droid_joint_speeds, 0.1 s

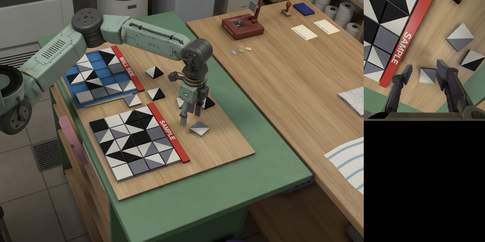R joints -34 104 85 90 -105 -96 1, 753 -117 64, -1 0 -100, 85 52 0, 56. Torso joints 618. Base. Camera 192 -1008 1081, 37 61 -70, 89 -45 8

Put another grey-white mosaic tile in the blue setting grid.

[0.31, -0.06, 0.09, -0.39, 0.11, -0.02, 0.37, 0.53, 0.001, 0.000, 0.000, 0.00]
